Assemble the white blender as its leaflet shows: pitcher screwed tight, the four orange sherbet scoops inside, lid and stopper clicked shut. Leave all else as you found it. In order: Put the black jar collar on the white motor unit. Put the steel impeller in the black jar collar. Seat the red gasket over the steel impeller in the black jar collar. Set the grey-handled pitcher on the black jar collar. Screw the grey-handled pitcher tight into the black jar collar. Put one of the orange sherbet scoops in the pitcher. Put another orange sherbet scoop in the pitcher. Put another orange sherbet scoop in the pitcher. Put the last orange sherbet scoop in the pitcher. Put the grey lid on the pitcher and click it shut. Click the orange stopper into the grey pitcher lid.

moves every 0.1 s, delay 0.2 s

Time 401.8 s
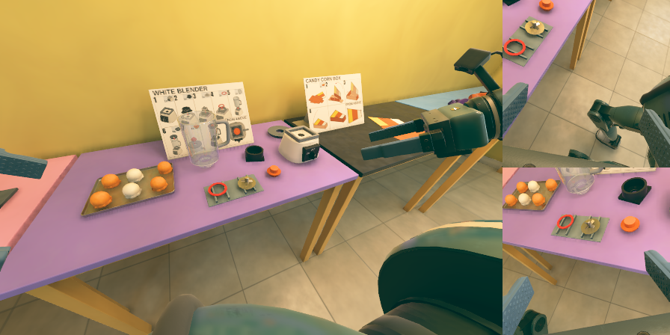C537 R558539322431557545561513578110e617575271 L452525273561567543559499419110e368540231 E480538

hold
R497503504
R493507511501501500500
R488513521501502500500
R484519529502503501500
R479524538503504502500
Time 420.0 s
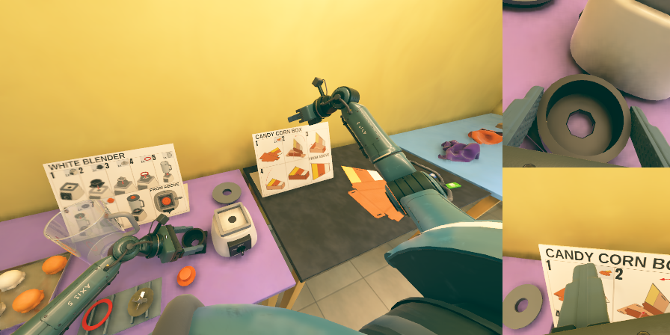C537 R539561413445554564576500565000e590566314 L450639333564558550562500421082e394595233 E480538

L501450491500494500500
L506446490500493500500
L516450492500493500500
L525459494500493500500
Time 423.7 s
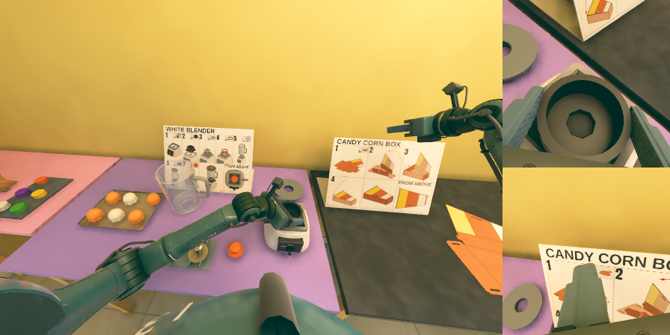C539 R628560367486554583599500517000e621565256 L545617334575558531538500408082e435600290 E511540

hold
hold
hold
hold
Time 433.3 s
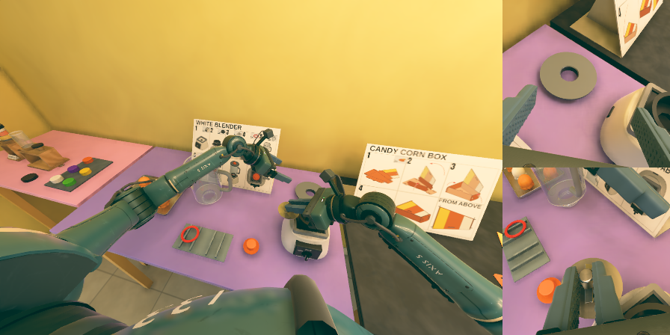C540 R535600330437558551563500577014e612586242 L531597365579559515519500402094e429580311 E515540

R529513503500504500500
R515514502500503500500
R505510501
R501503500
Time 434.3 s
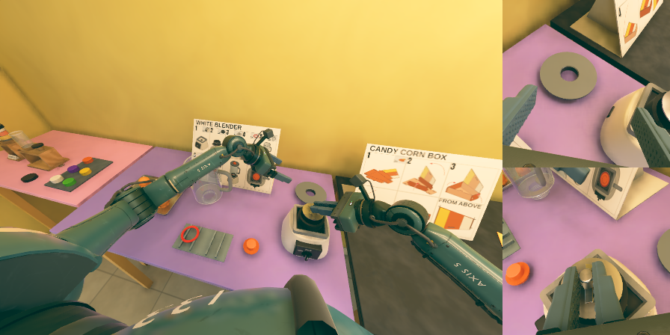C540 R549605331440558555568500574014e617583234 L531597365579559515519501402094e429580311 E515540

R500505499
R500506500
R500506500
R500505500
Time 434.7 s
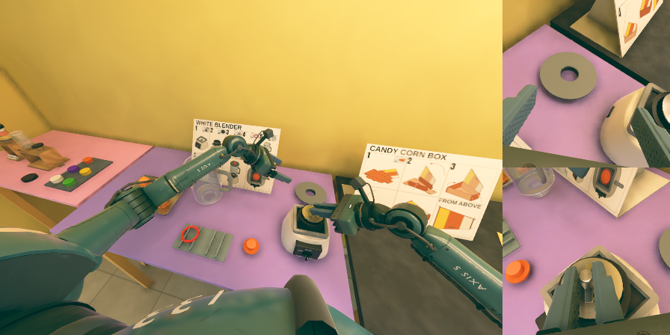C540 R549607330440558555568500574014e617584234 L531597365579559515519501402094e429580311 E515540

R500505500
R500505500
R500506500
R500506500
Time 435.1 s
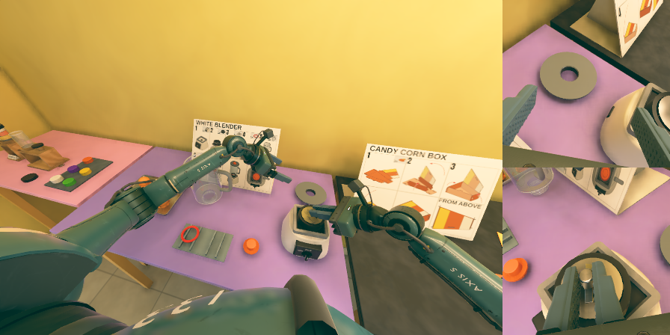C540 R549609330440558555568500574014e616584233 L531597365579559515519501402094e429580311 E515540

R500506499
R500505499
R500505500
R500505500
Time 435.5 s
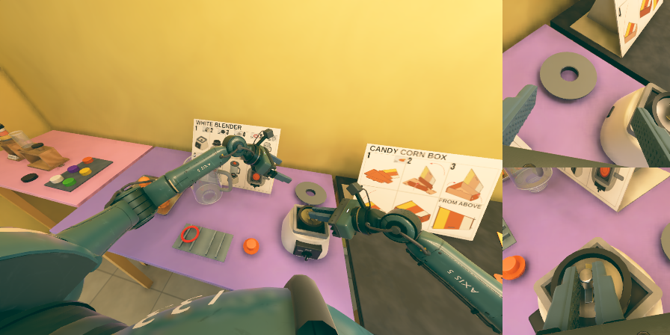C540 R549612330440558555568500573014e616585233 L531597365579559515519501402094e429580311 E515540

R500506500
R500506500
R500506500
R500506500
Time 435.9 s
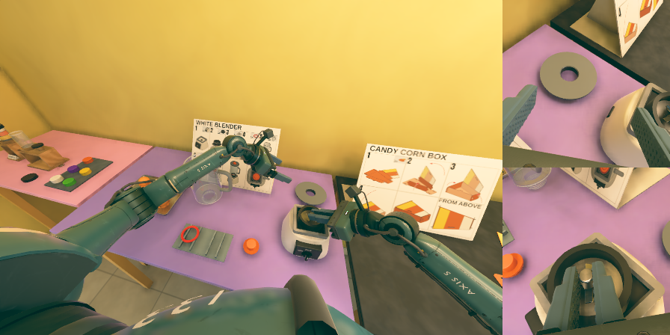C540 R549614330440558555568500574014e615586232 L531597365579559515519501402094e429580311 E515540

R500505500
hold
hold
R500500500
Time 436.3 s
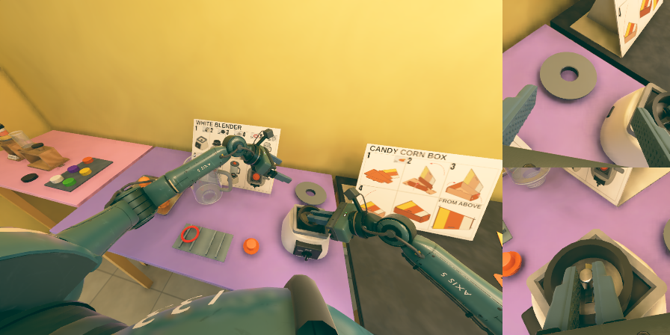C540 R549616330440558555568500574014e615586232 L531597365579559515519501402094e429580311 E515540

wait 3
R500500500500500500510 L492504496499501503460
R500500500500500500507 L481508491499503506460
L468513485498506511460
L458516479497508516460
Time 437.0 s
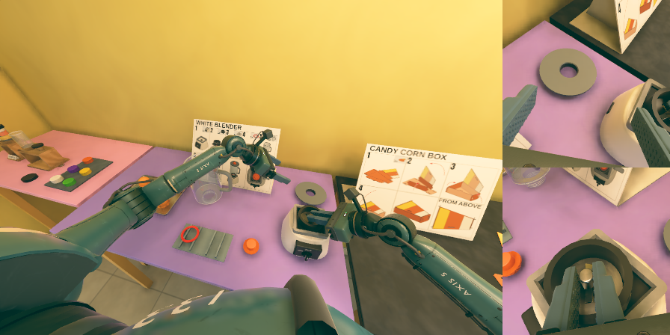C540 R549616330440558555568500574021e615586232 L527599363577562513517500401085e426580311 E515540

L449519474498509520460
R500499500 L444521471498510522460
R500492500 L440522470499511523460
R500483500 L439521472499511523464
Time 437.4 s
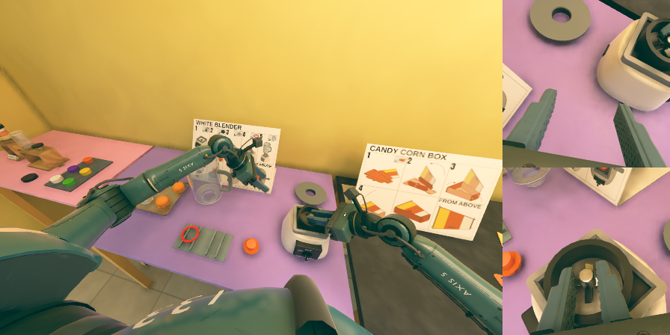C540 R549616330440558555568500574021e615586232 L507607353559581503504501400049e414575309 E515540

R502470499500502499500 L438522474500511522500
R503459497500504499500 L438523475501511521500
R508450492500505500500 L438523476502512519500
R515447487500505500500 L439522479502512517500
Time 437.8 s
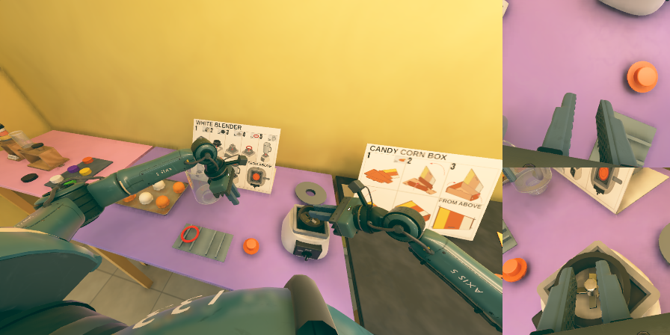C540 R549604330442558557570499571021e617583233 L481616342531595497489500401013e401569304 E515540

R524448483499505500500 L440523481502511515500
R531452480499505500500 L442524482502510513500
R537457480500504500500 L448523485502509510500
R542461481500504500500 L457522488502508507500
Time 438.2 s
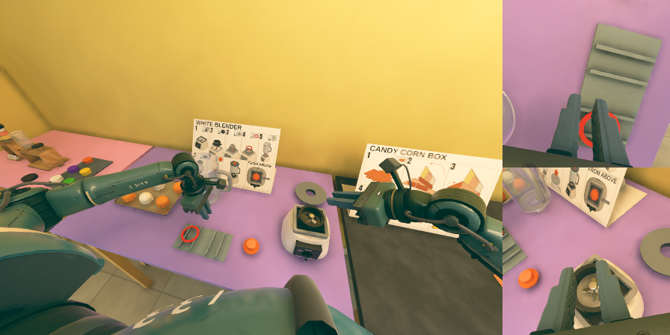C540 R559582322447559561575500566021e626571227 L456626334508600498473500404013e389564294 E515540

R545463483500505500500 L471520492502506505500
R545464485500505500500 L484516496501504503500
R540466488500505500500 L494509499
R532470490500504500500
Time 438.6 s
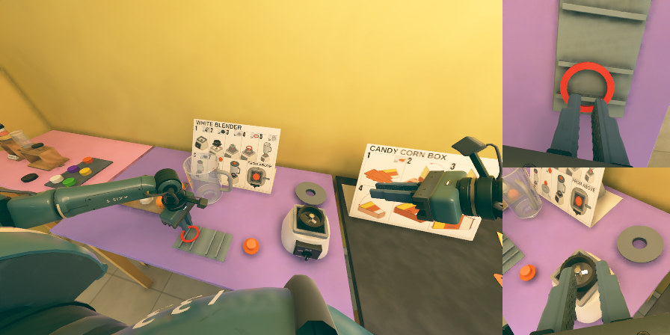C540 R577566315452559565580499560021e632552212 L443634331501600500464500407013e383561289 E515540

R522477493499503500500 L500501500
R514483495500502500500
R506491498500501500500
hold
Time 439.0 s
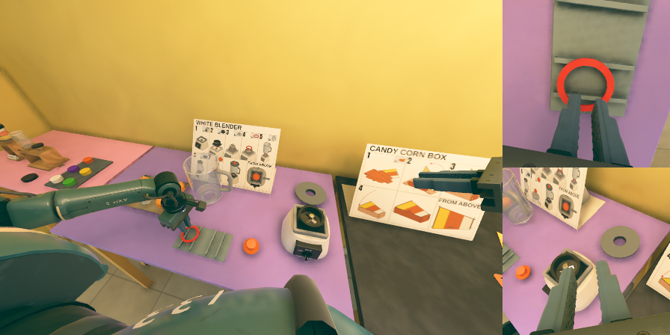C540 R587556311455559567583500557021e632539204 L442635331500600500464500407013e383561288 E515540

hold
R500501500
hold
hold
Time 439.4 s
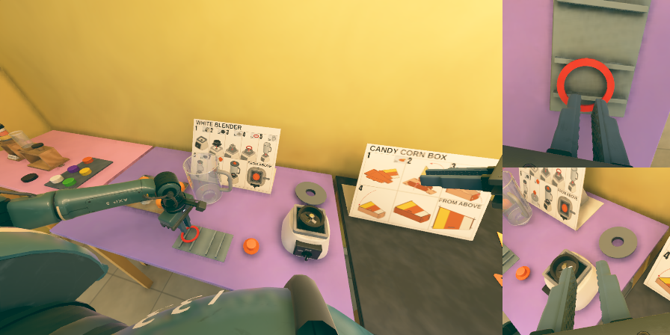C540 R587555311455559567583500556021e632539204 L442635331500600500464500407013e383561288 E515540

L502505500
L503511500
L504517499
L503519500
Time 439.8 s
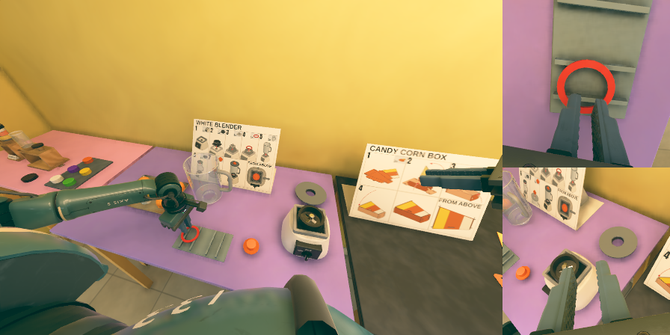C540 R587555311455559567583500556021e632538204 L443637331500600500464500407013e384562289 E515540

L502517500
L501513500
L500507500
hold
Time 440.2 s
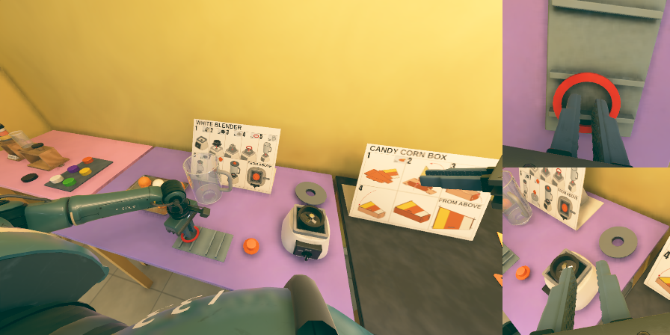C540 R587555311455559567583500556021e632538204 L444644330500600500464500407013e386565289 E515540

L500500500
hold
L500500500500500500521
hold
L500501500
hold
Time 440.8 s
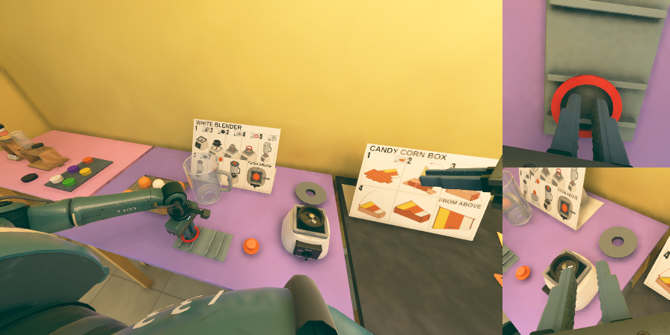C540 R587555311455559567583500556021e632538204 L444645331500600500464500407021e386566289 E515540

hold
hold
L500499500
L501491500500502500500
L504481501500504500500
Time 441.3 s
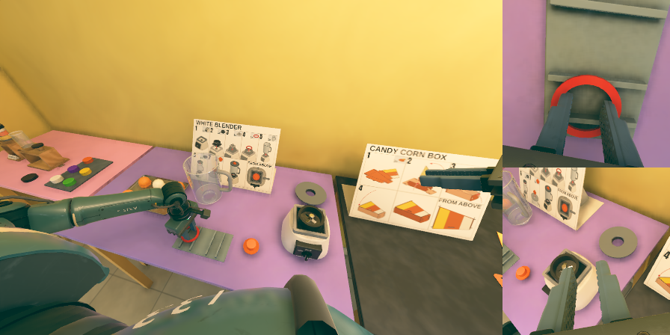C540 R587555311455559567583500556021e632538204 L444645330500600500464500407028e386566289 E515540

L515474503500509500500
L527472505500514500500
L541472508500518500500
L552473510500520500500
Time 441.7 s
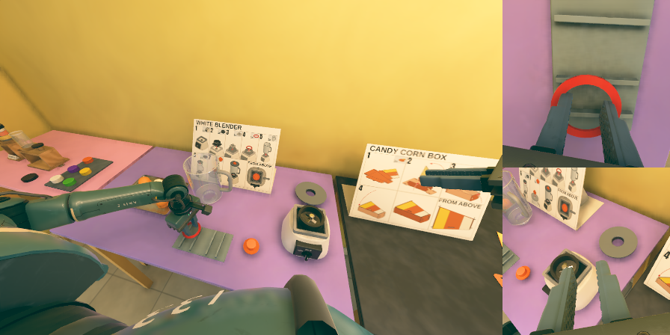C540 R587555311455559567583500556021e632538204 L450635332500600500452500412028e387565292 E515540

L558475510500521500500
L560477509500521500500
L560479507500520500500
L560480506500519500500
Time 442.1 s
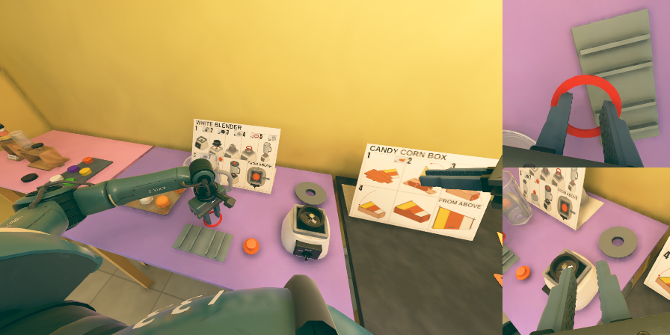C540 R587555311455559567583500556021e632538204 L473624335500600500428500430028e404570306 E515540

L561480505500519500500
L561480503500519500500
L561481501500519500500
L562482499500519499500
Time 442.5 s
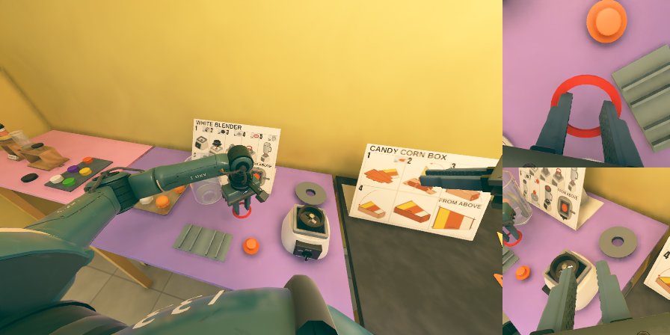C540 R587555311455559567583500556021e632538204 L499616337499600500412499453028e427570317 E515540

L562484496500520499500
L562485494500520499500
L562489492500520500500
L560493490500519500500
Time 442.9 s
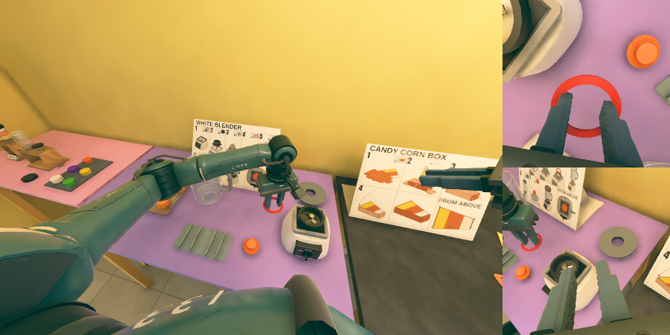C540 R587555311455559567583500556021e632538204 L525609335499600500402499480028e452564321 E515540

L550500488500517499500
L539506489500515499500
L524512493500511499500
L512514496501506499500
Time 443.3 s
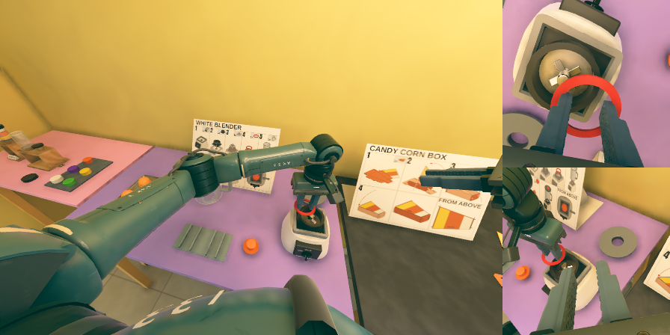C540 R587555311455559567583500556021e632538204 L547608331499600499400499506028e473560318 E515540

L503510499501503499500
R500500500 L501503499500501500500
L500500500
hold
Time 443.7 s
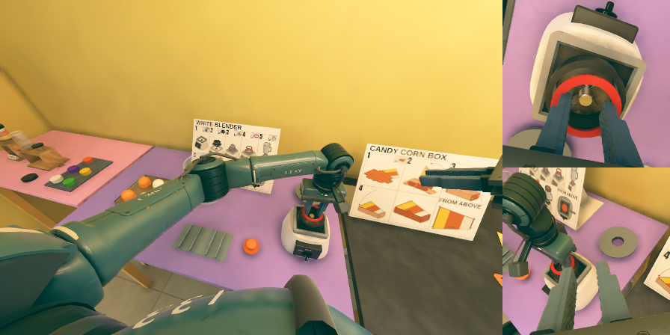C540 R587555311455559567583500556021e632538203 L550612330499600500401499512028e476561316 E515540

hold
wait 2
L500502500
L500504499
L500505499
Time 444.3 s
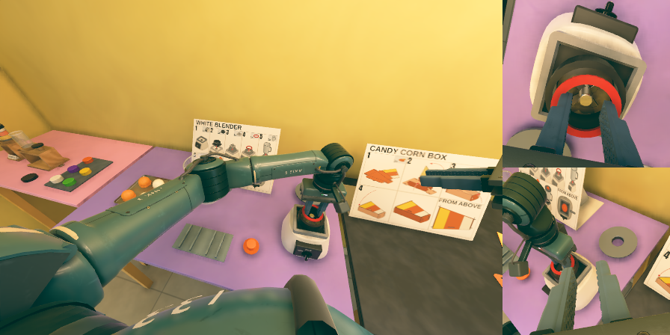C540 R587555311455559567583500556021e632538203 L550612330499600500401499512028e476561316 E515540

L500505500
L500506500
L500506500
L500505500e500507497
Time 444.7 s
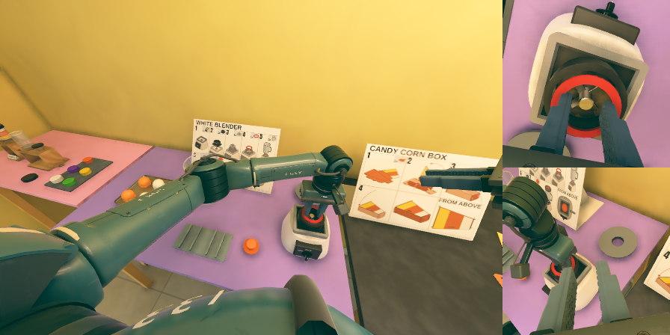C540 R587555311455559567583500556021e632538203 L550614330499600500401499512028e476562316 E515540

L500505500e500507497
L500505499e499503499
L500506500
hold
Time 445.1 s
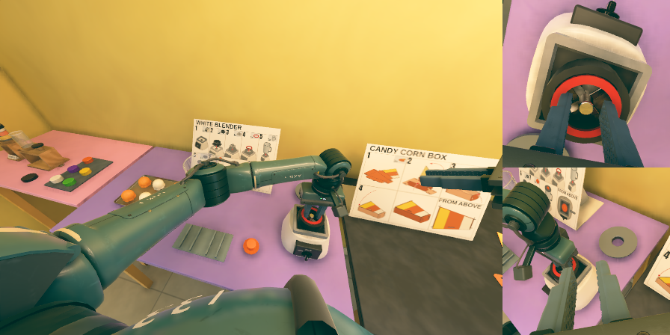C540 R587555311455559567583500556021e632538204 L550616330499600500401499512028e477564315 E515540

hold
hold
L499504500500500500490
L499504500500500500490
